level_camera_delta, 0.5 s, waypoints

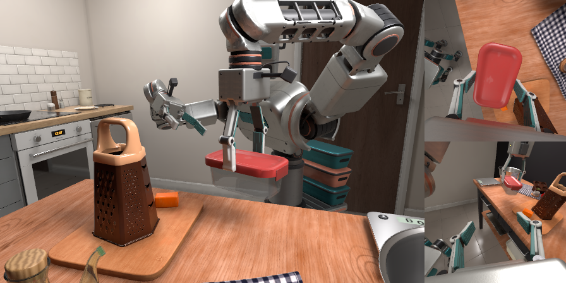R -77 165 895, 53 41 -74, -68 -31 -66, 110. L 64 168 562, 0 100 0, -64 0 -77, 97. Camera 315, -1 23 97, 100 2 0

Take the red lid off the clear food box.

R468515446480536458500 L390498569500556501490
